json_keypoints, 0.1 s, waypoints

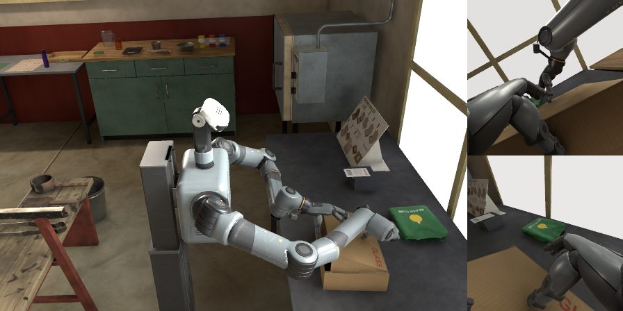R 684 3 121, -25 54 -81, 94 33 -7, 94, tips 18 -5 123, 29 104 124, 6 107 125, -18 107 121. L 522 -2 151, 45 -20 -87, -89 -1 -46, 96, tips 17 16 121, 29 -104 124, 6 -107 124, -18 -107 121. Base. Camera 191 -1305 1210, -3 87 -48, 100 1 -4
{"right": {"points": [713.7, -61.6, 217.9, 630.3, -16.0, 125.1, 737.8, 22.0, 117.5], "thumb": [17.6, -5.1, 122.7], "index": [28.9, 104.2, 124.1], "middle": [5.6, 107.1, 124.5], "ring": [-18.0, 106.8, 121.1]}, "left": {"points": [467.8, 21.5, 256.1, 470.2, -2.4, 124.9, 573.3, -1.6, 178.0], "thumb": [16.7, 15.9, 120.6], "index": [28.9, -104.4, 124.0], "middle": [5.6, -107.3, 124.5], "ring": [-17.9, -106.5, 121.5]}, "base": [0.0, 0.0, 0.000]}

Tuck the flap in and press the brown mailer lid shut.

{"right": {"points": [713.7, -61.3, 215.8, 629.3, -15.4, 123.4, 738.6, 22.7, 115.3], "thumb": [18.5, -7.2, 122.7], "index": [29.1, 106.0, 123.9], "middle": [5.6, 107.3, 124.5], "ring": [-17.6, 106.5, 121.0]}, "left": {"points": [469.7, 21.5, 254.2, 476.5, -2.6, 124.5, 574.0, -1.1, 176.4], "thumb": [17.5, 6.6, 123.4], "index": [29.4, -106.1, 123.0], "middle": [5.6, -107.5, 124.2], "ring": [-18.3, -106.5, 121.5]}, "base": [-0.5, 0.0, 0.000]}
